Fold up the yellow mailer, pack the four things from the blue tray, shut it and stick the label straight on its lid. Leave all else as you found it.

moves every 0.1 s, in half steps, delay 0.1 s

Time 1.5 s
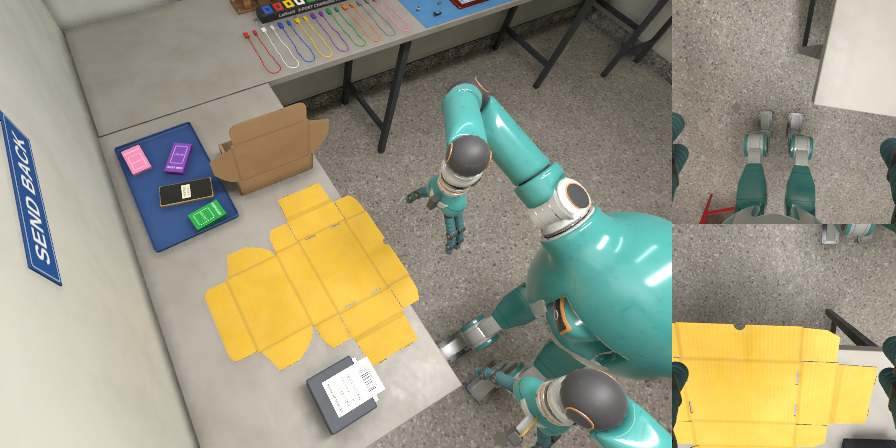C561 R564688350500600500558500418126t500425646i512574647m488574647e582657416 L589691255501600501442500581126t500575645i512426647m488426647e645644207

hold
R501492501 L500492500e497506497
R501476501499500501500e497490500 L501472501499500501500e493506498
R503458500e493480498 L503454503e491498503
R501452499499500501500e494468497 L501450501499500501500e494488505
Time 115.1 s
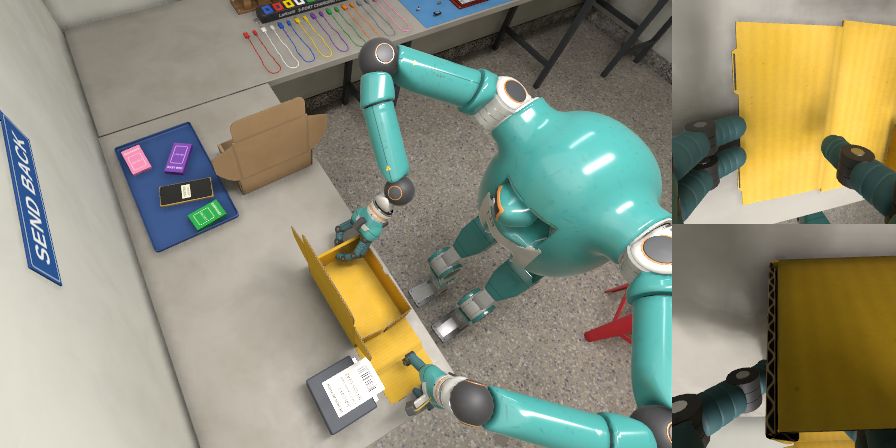C561 R514732351445577466553500415004t500489643i512510645m488510644e530646431 L558735274483594529451466580051t500534646i512466647m488466647e641671245

L494504508
Li500503500m500502500
L498504504
L497500506i500504500m500503500
L496498507
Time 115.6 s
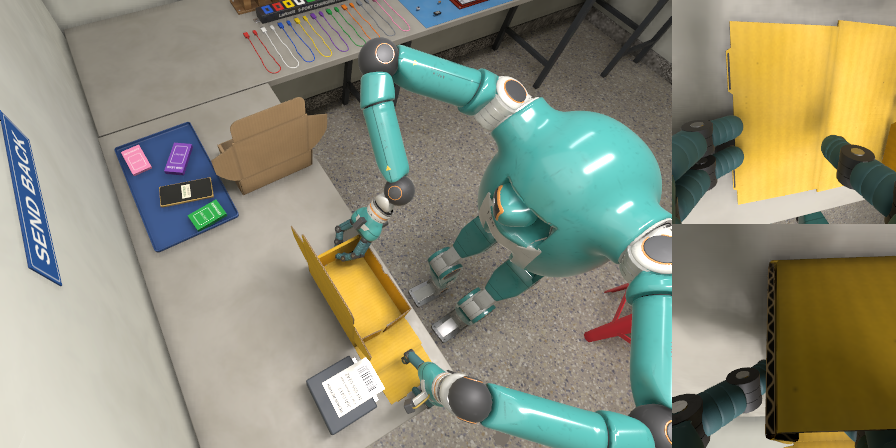C561 R514732351445577466553500415004t500489643i512510645m488510644e530646431 L558735275483594529451466581052t500534646i512465647m488465647e640671245

L496494507m500504500
Li500506499m500505499
Li500507499m500506499
Lm500507499
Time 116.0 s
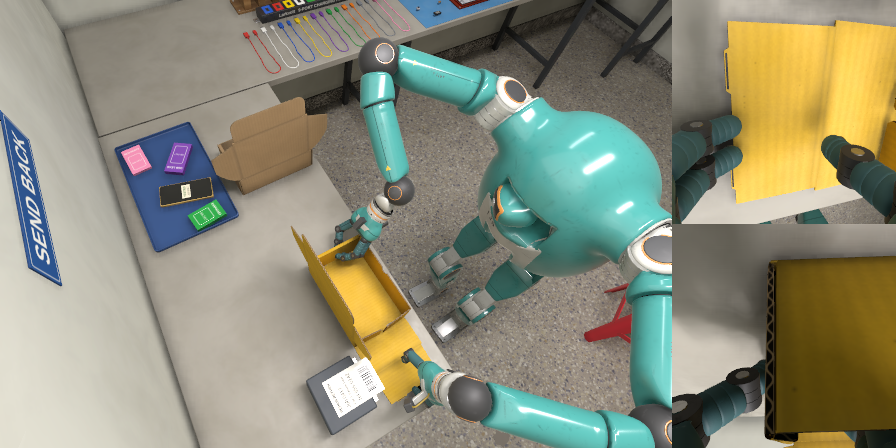C561 R514732351445577466553500415004t500489643i512510645m488509644e530646431 L557734275483594529451466580053t500534646i512464647m488464647e640670246

Li500508499
Lm500507499
L497494506i500509499m500508499
L496490507
L494486508i500509499m500508499
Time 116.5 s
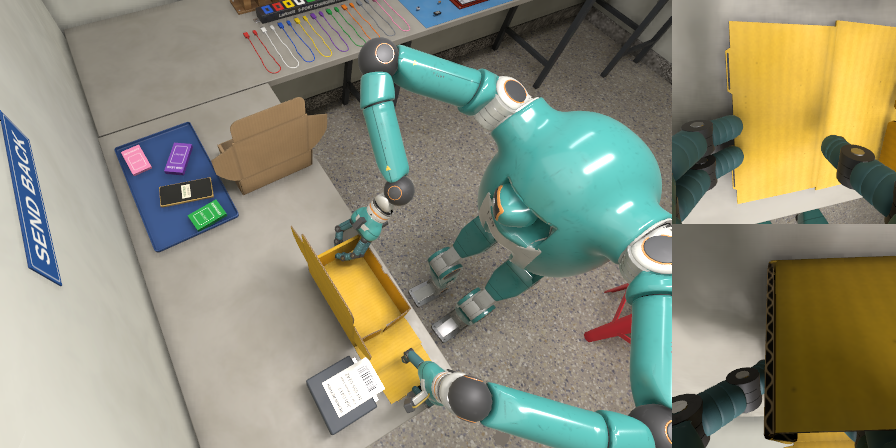C561 R514732351445577467553500415004t500489643i512509645m488509644e530646431 L557733275483594529451467580052t500534646i512465647m488465647e640670245

L494482511i500509498m500508499
L493480513i500510498m500509498
L492480515500500500500
L488482519494500497500i500510498m500509498
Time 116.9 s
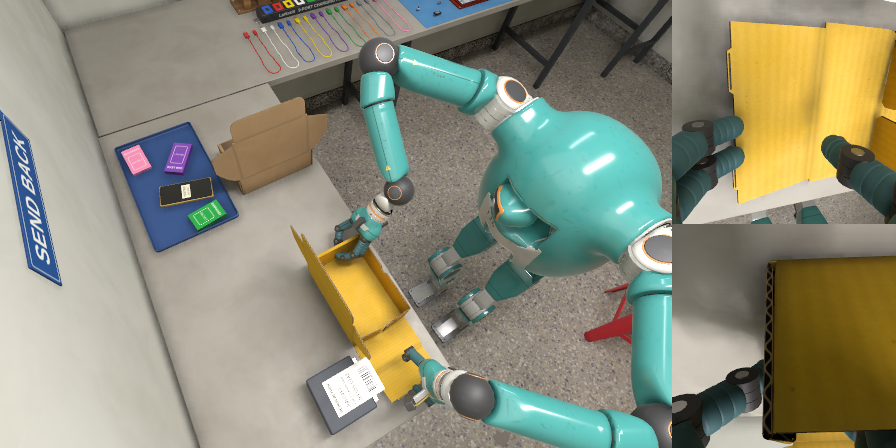C561 R514732352445577467552501415004t500489643i512509645m488509644e530646431 L557729276483594528451467581051t500534646i512466647m488466647e639668246

L487484524489502494500i500510498
L485486525485502492500m500509499
L485490528483500491500
L485494528482500490500
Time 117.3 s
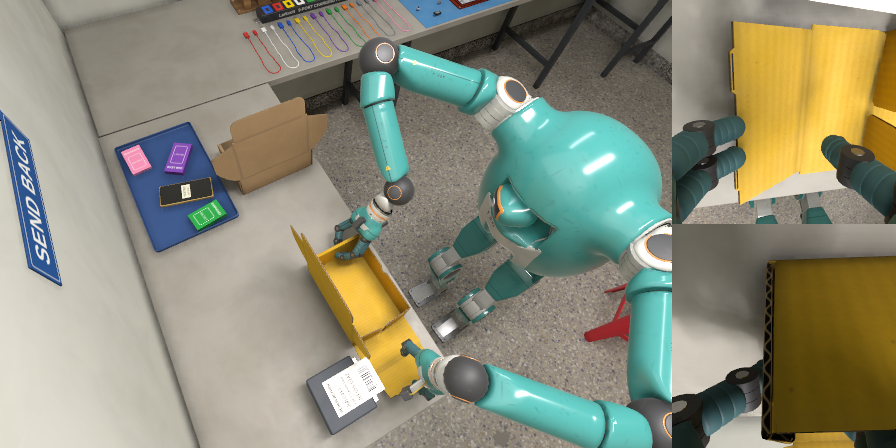C561 R514732352445577467552501415004t500488643i512509645m488509644e530646431 L555726279489598518449479584051t500534646i512466646m488466646e632664249

L485496528483500488500
L485498528486500491500
L485502528487502493500i500510499m500510499
L486504526487502493500i500511499
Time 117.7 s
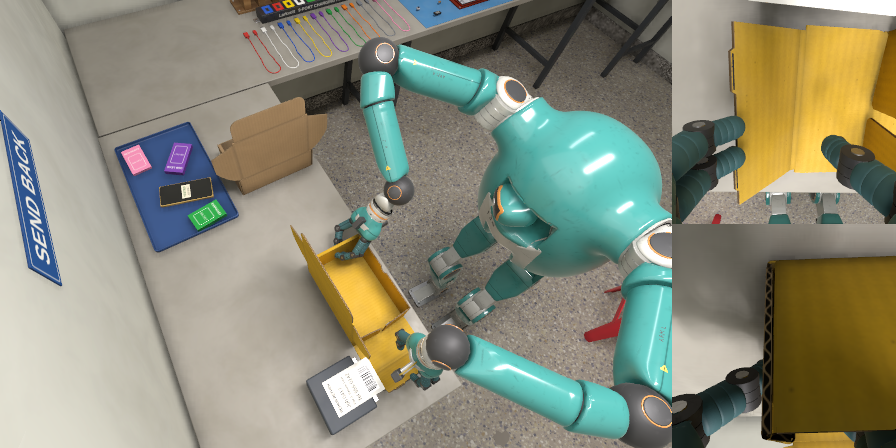C561 R514732352445577467552501415004t500488643i512509645m488509644e530646431 L553724282497600504448495585051t500534646i512466646m488466646e623661254

L488506525490500493500
L491508520
Lm500510499
hold
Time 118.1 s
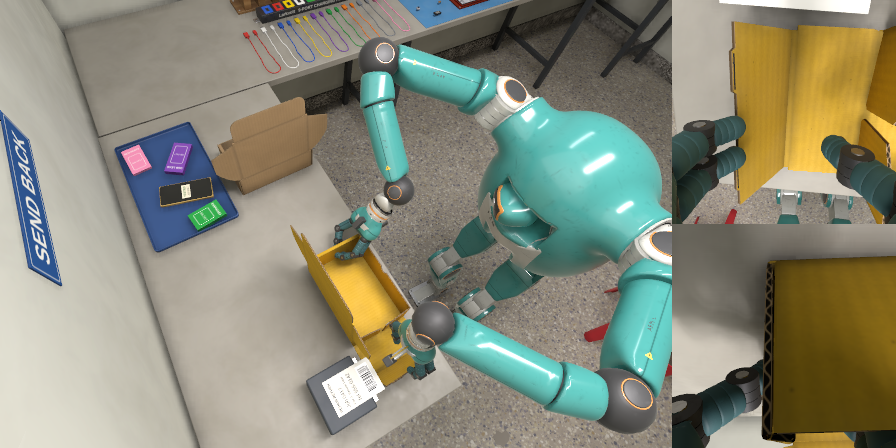C561 R514732352445577467552501415003t500488643i512509645m488509644e530646431 L551722285502600496448504585050t500534646i512467646m488467646e618660258

hold
R506504497 L516498491513502507500
R511504500 L532490473524500513500
R513504502 L534502460528498515500i500503500m500503500
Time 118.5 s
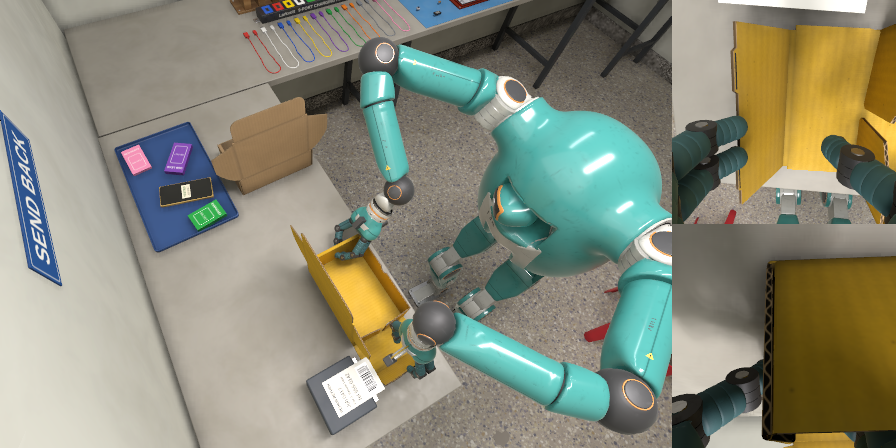C561 R514732352445577466553500415004t500489643i512509645m488509644e530646431 L553722283499600501449498586044t500534646i512473646m488473646e625660253

R510504505 L524518461529500516500i500494501m500495501
R504504504 L515532467529502516500i500492501m500493501
L514538468529500516500i500493501m500494501
L512548475529500516500m500496500
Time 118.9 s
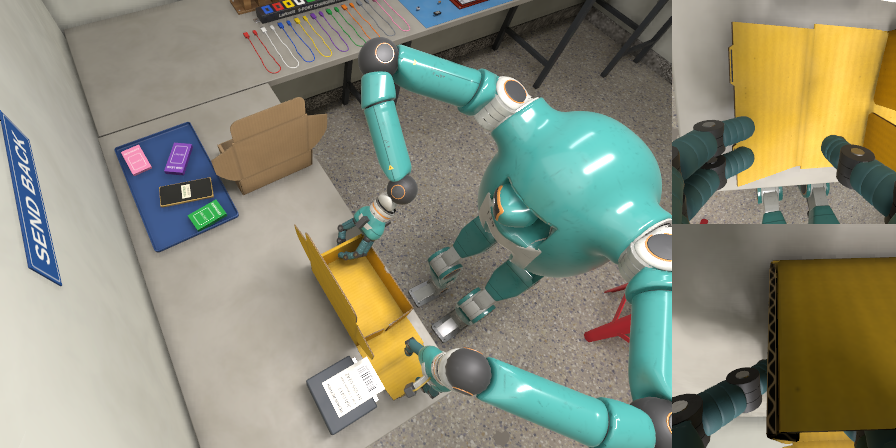C561 R516732352445577466553500415004t500489643i512510645m488509645e530646431 L558726276487597522450474583047t500534646i512470646m488470646e640667246

L506552486525500515500i500498500
L491536514515500510500
L478512538e481506506
L472500549
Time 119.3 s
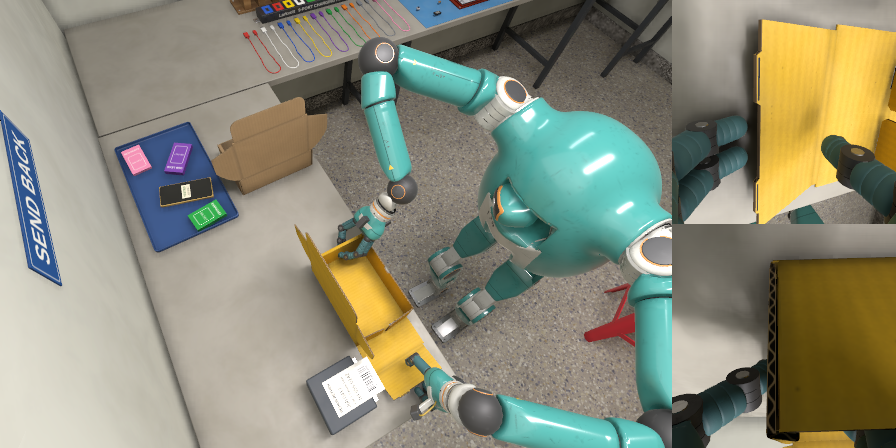C561 R516732352445577466553500415004t500489643i512510645m488509645e530646431 L558734276478591536453458577050t500534646i512467647m488467646e643673245

L475492546
L481474535
L485452525
L485444525
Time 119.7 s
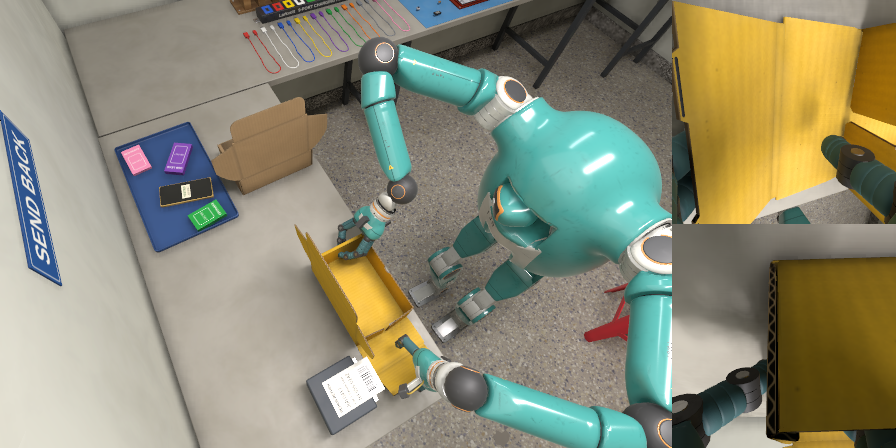C561 R516732352445577466553500415004t500489643i512510645m488509645e530646431 L553730285478591536453458578050t500534646i512467647m488467646e637670246

L484446529
L481448535499500499500
L476452539i500502500m500502500
L473460544497500497500i500503500m500503500
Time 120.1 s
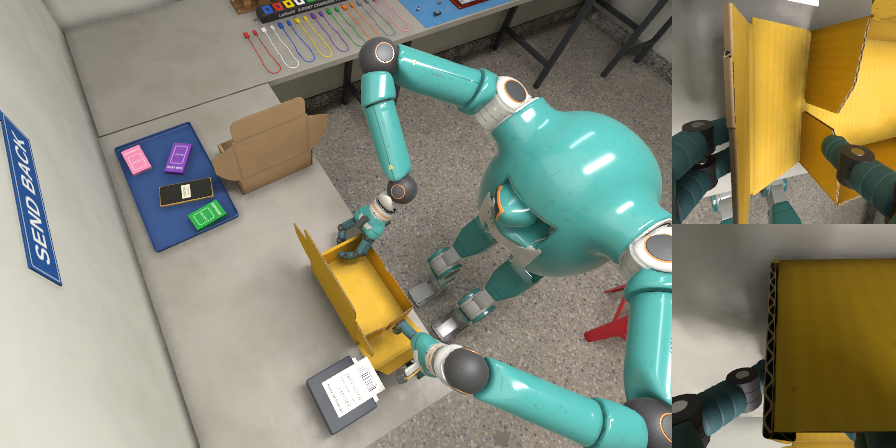C561 R516732352445577466553500415004t500489643i512510645m488509644e530646431 L549718291478591535453459578052t500534646i512465647m488465647e632666249

L472468549496500496500
L472474551493500498500m500503500
L470480553490500501500i500503500
L470488556486500502500
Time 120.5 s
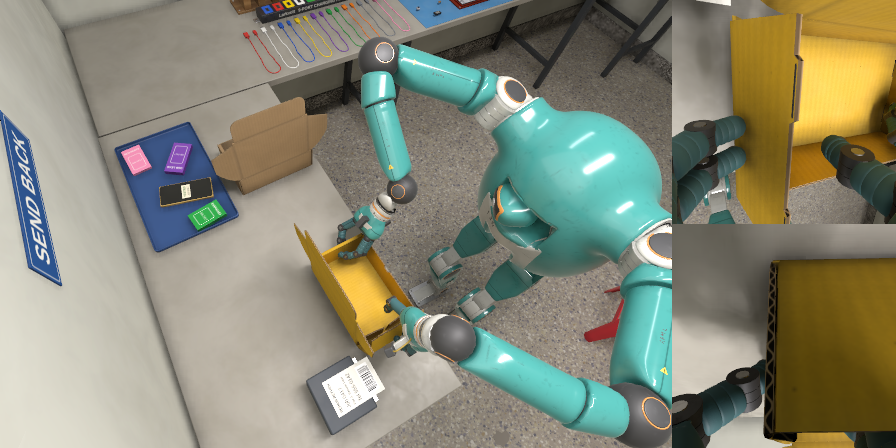C561 R516732352445577466553500415004t500489643i512510645m488509645e530646431 L543712301480593531452463580050t500534646i512467647m488467647e622662255

L469496557481498504500m500502500e452474540
L469508557480498505500e451478544
L473522553477498505500i500500499e455484545
L479538542474498502500i500499500e455492548
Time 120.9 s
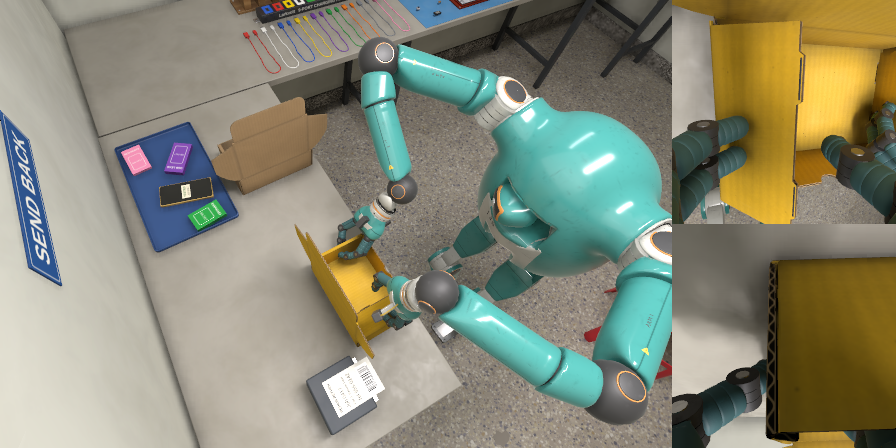C561 R516732352445577466553500415004t500489643i512510645m488509645e530646431 L536712312478596518452473584050t500534646i512469647m488465647e611657264

L485554528472496496500i500498500m500504500e455504548
L491564514472494491500m500504500e456512550
L494554505478494488500t500503500i500496500m500499500
L499504501500500500500
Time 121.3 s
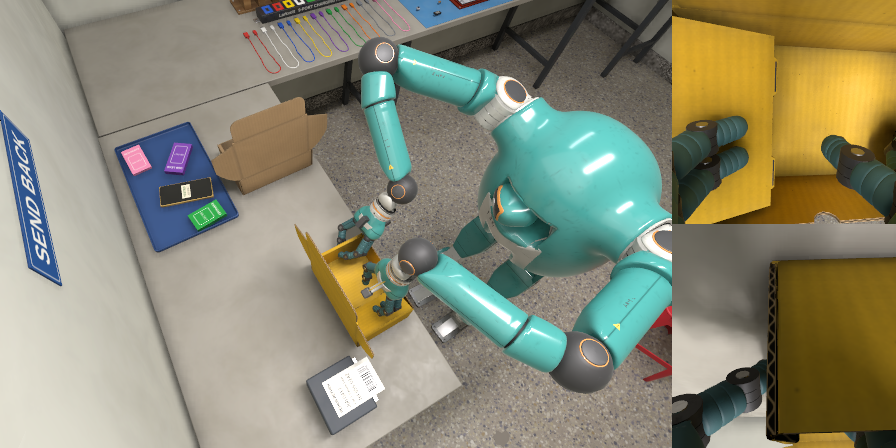C561 R516732352445577466553500415004t500489643i512510645m488509645e530646431 L533723318482598497449493586049t500534646i512467647m488470646e602658275

L504464499519504512500i500497500m500495500
L515444483528506518500t500504500i500496500m500492501
L521450470526506516500m500492501
L527460458526506514500t500505500i500495500m500490500
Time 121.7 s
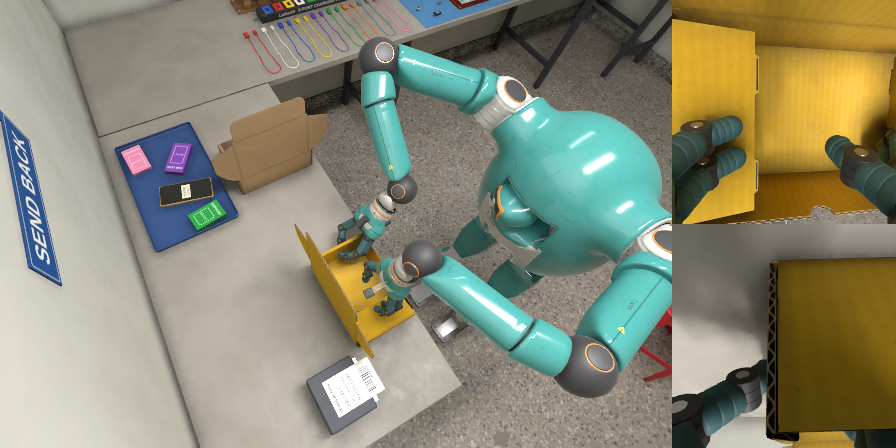C561 R516732352445577466553500415004t500489643i512510645m488509645e530646431 L535715316474596510453478585057t500538646i512463647m488464647e611657264

L530468450526506514500
L534480443525506515500t500505500i500494500m500491499
L536490442525504515500m500492500
L534500443524504513500t500506500i500494500m500491500
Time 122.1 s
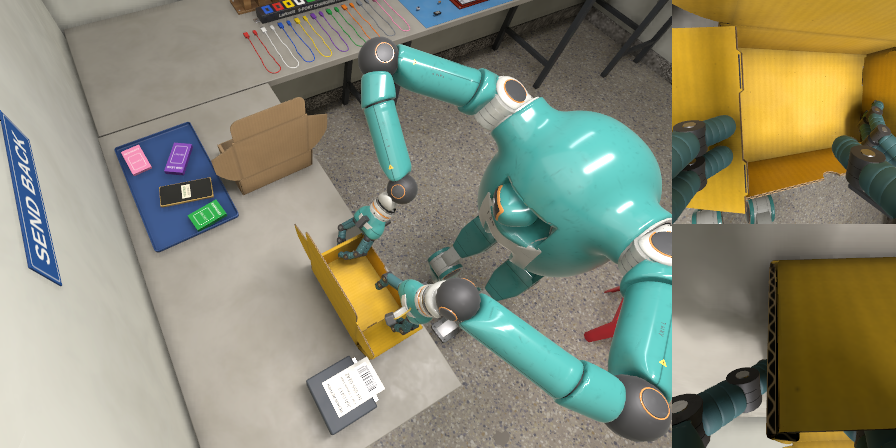C561 R516732352445577466553500415004t500489643i512510645m488509645e530646431 L542709305465589528460458581070t500543646i512458647m488455646e629661250

L531508449522504512500
L525522457522502512500t500506500i500495500m500498500
L519538465524496511500t500505500i500495500
L512554475524492508500t500505500i500494500m500499500e549538485
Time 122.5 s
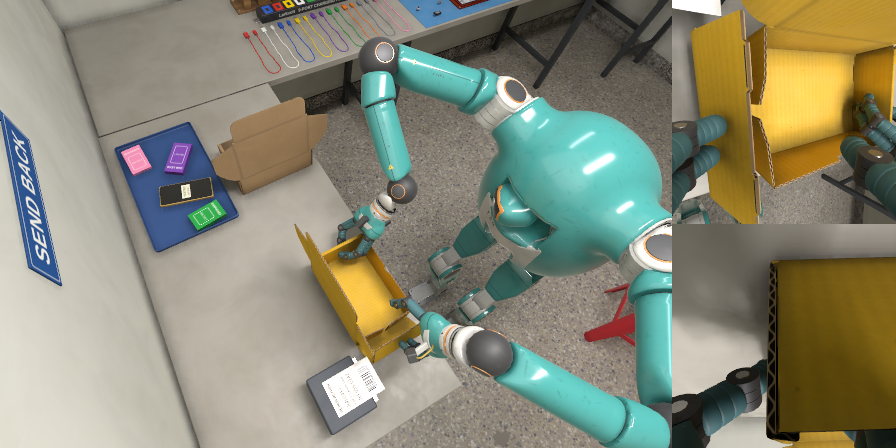C561 R516732352445577466553500415004t500489643i512510645m488509645e530646431 L548712296457579543465441573082t500549646i512453647m488448647e645668244

L506562486522488506500t500504500
L499550501522490509500t500505500i500495500m500497500
L491526514522494509500t500503500i500497500m500498500
L485496525515498508500t500503500i500497500m500497500
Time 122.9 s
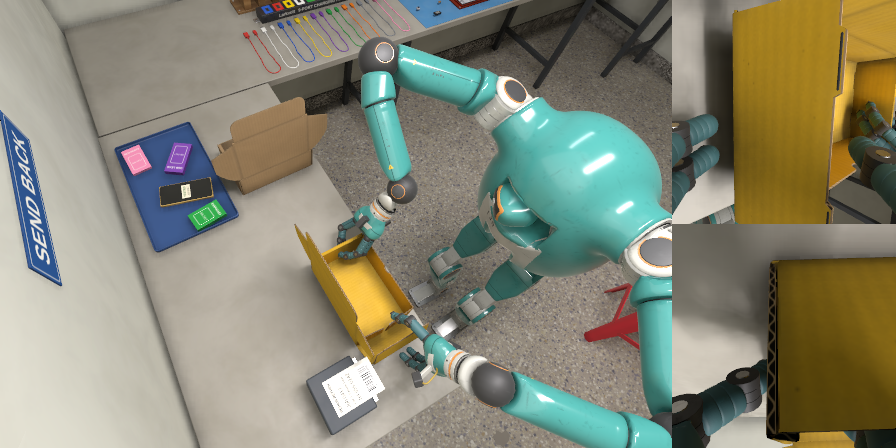C561 R516732352445577466553500415004t500489643i512510645m488509645e530646431 L549722294448568552465428559091t500555646i512447647m488447647e650677243

L482476531508500503500
L481468535504500502500
L478472538m500501500
L479480533t500500499
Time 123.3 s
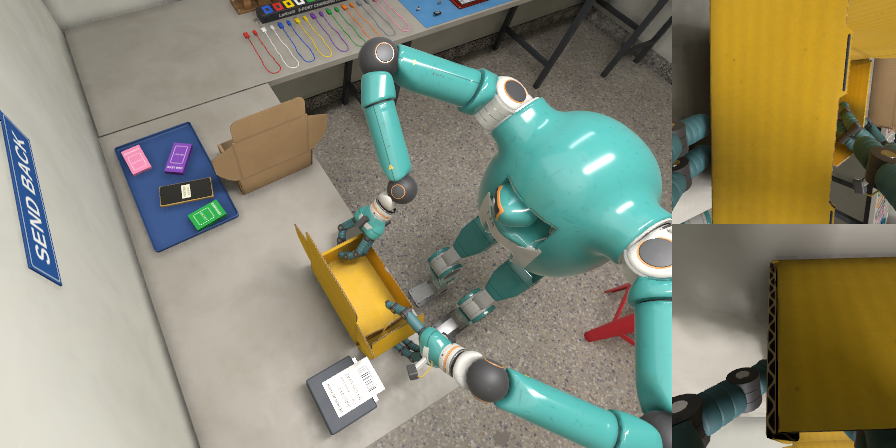C561 R516732352445577466553500415004t500489643i512510645m488509645e530646431 L545717301446563556467423555095t500556646i512444647m488443646e646676244

L484490529t500497499i500503500m500501500
L490498518501498501500t500493500i500504500m500505501
L496502507i500504501m500506501
L500504500i500504501
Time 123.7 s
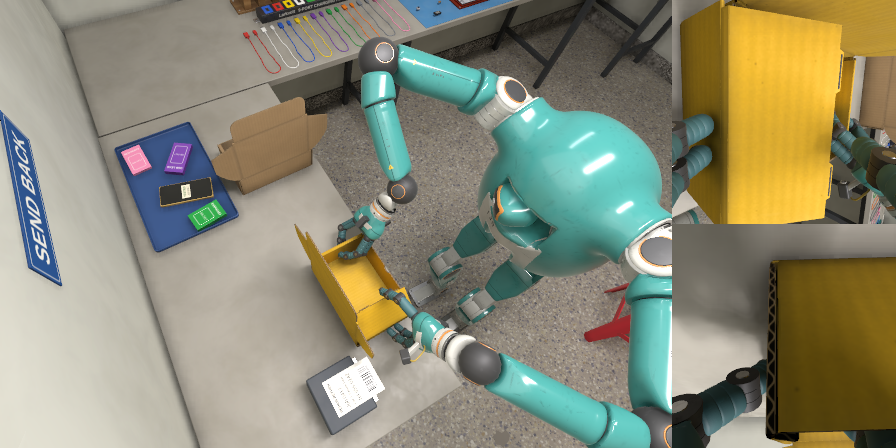C561 R516732352445577466553500415004t500489643i512510645m488509645e530646431 L542716306446563556467423554090t500552645i512447647m488443646e642676245

L501506499500500503500t500497500
L501506499501498504500i500502500m500505500
L502506496503498503500t500498500
L502506496t500498500i500502499m500504500
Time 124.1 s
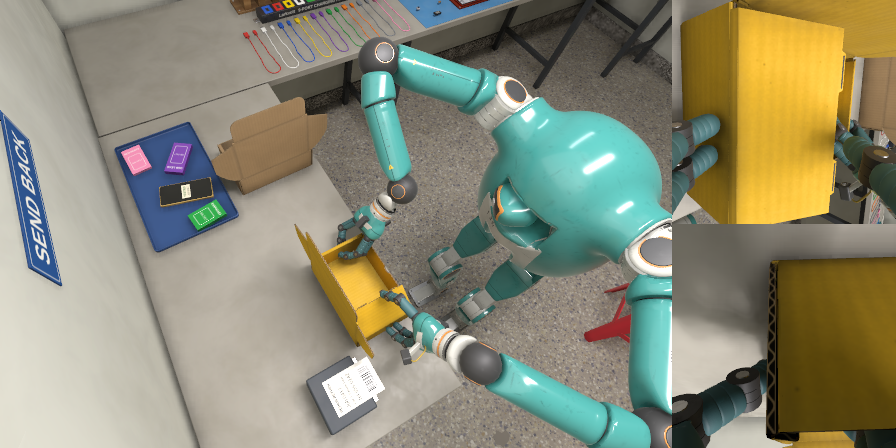C561 R516732352445577466553500415004t500489643i512510645m488509645e530646431 L542716305444561556468422554083t500549646i512450647m488447647e644677245

L502506496501498501500t500497500i500503499m500504500
L500506497499498501500t500497500i500503500m500505500
L500508497496498501500t500497500i500503500m500505500
L500508500492496500500t500497500i500503500m500505500
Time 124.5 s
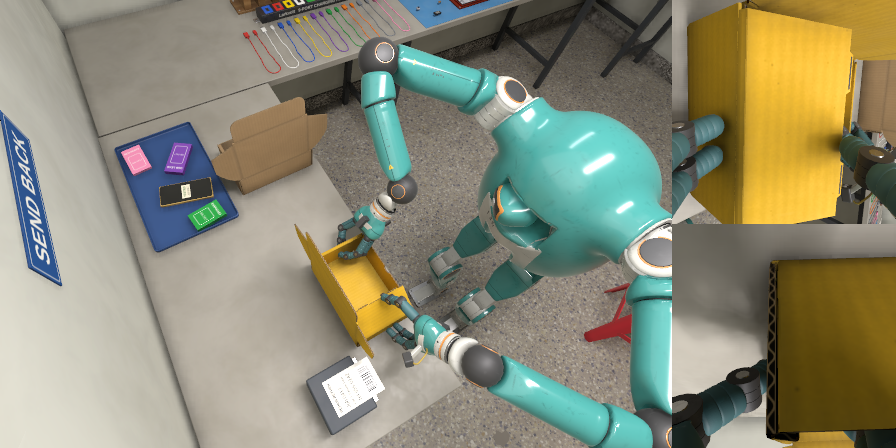C561 R516732352445577466553500415004t500489643i512510645m488509645e530646431 L543718304443561555468422554077t500546646i512453647m488451646e645677244

L501508501486496497500t500497500i500503500
L500508503479496495500t500496500i500504500m500504500
L498510504473494492500t500495500i500505500m500505500e471460508
L498510507469492491500t500495500i500505500m500505501
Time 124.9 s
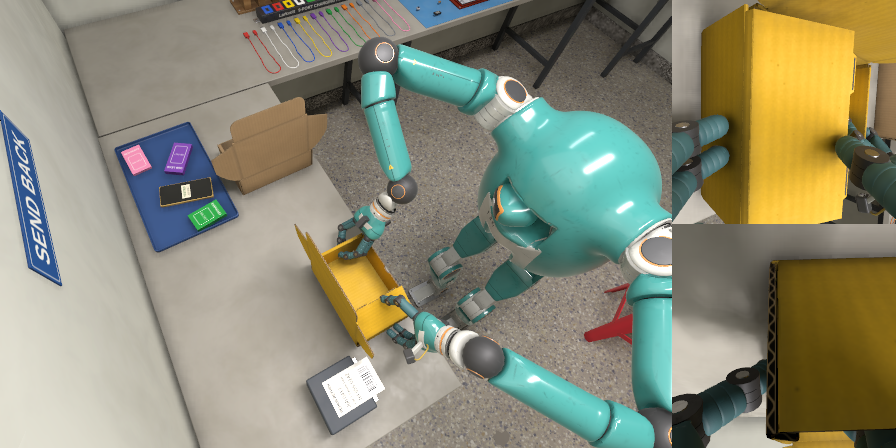C561 R516732352445577466553500415004t500489643i512510645m488509645e530646431 L543720304443569545464430562070t500543646i512456647m488455646e641671245

L497510506466492490500t500494499i500505499m500506500
L497510506465492492500t500494499i500505500m500506500
L497512506465492492500i500504500m500506500
L497512506463492493500t500493500i500505500m500507500
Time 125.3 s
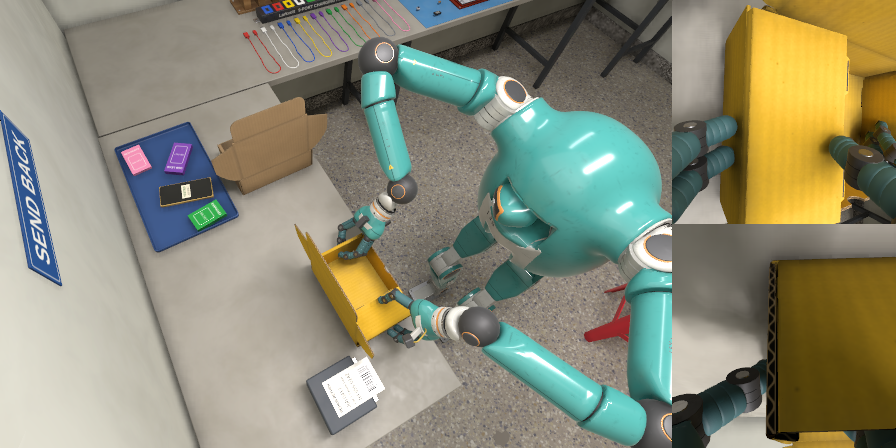C561 R516732352445577466553500415004t500489643i512510645m488509645e530646431 L543722305446581523456450575061t500539645i512462646m488460646e632665249

L497512506465494495500t500492500i500505500m500507500
L498508504479496498500t500491499i500506499m500508499
Lt500491498i500507499m500508499
Lt500491498i500508499m500509499
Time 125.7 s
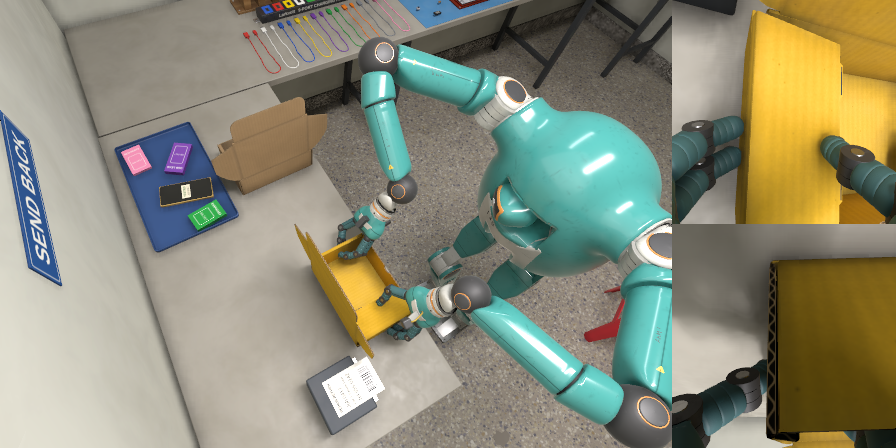C561 R516732352445577466553500415004t500489643i512510645m488509645e530646431 L543724306449586504451467581048t500531645i512467646m488466646e626664252

Lt500494500i500505500
Rt500521489m500487494 Lt500498500
Lt500498500i500503500m500506499
Lt500497500m500505500
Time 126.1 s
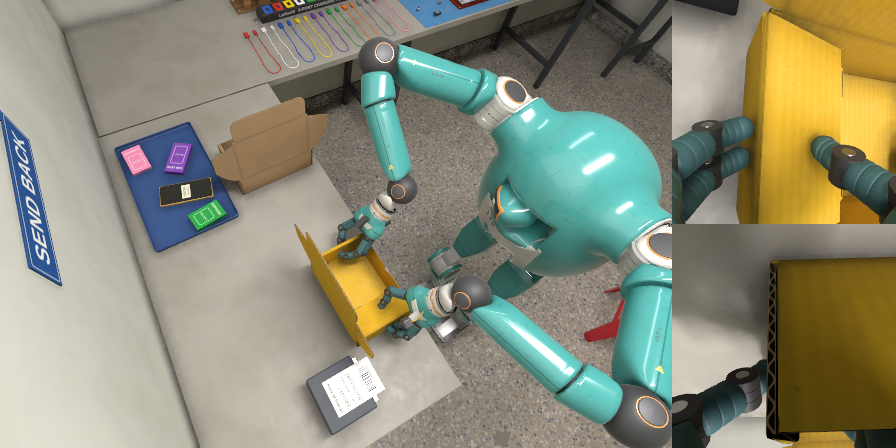C561 R516732352445577466553500415003t500489643i512510645m488509645e530646431 L543724305449586504452467581039t500527644i512472646m488469646e626664252

L501500501
hold
Lt500496500i500503500m500506499
Lt500497500i500502500m500505499
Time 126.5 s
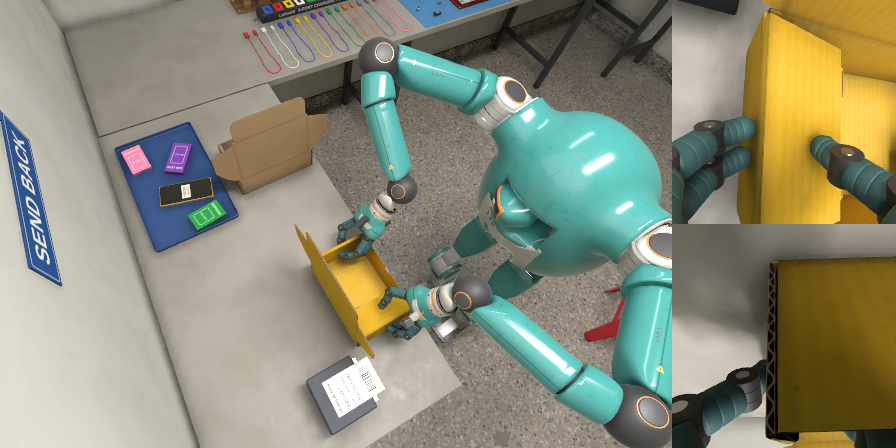C561 R516732352445577466553500415003t500489643i512510645m488509645e530646431 L543724306448586504452467581037t500526645i512473646m488470647e626664252

Lt500499500i500501500m500504499
hold
L499502501492498500500m500502500
L498508504476496498500i500501500m500500501
